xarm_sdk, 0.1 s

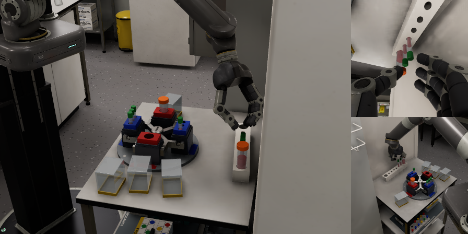R 771 215 994, 48 -26 -84, 58 81 8, 24, tips 0 -25 175, 30 22 178, 0 23 178, -30 22 178. Base. Camera 1343 -735 1637, -57 65 -50, 76 65 -2
arm.set_servo_cartesian([771.2, 215.0, 994.0, 174.3, 32.6, 141.1])
arm.set_gripper_position(133)
arm.move_thumb(0.0, -24.6, 175.3)
arm.move_index(30.3, 22.3, 177.9)
arm.move_middle(0.0, 22.6, 178.0)
arm.move_ring(-30.3, 22.4, 177.6)
base.move(0.0, 0.0, 0.0)

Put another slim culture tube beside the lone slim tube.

arm.set_servo_cartesian([773.8, 216.8, 992.9, 173.5, 32.9, 141.2])
arm.set_gripper_position(136)
arm.move_thumb(0.0, -24.8, 175.3)
arm.move_index(30.3, 22.2, 177.5)
arm.move_middle(0.0, 22.5, 178.0)
arm.move_ring(-30.3, 22.7, 177.7)
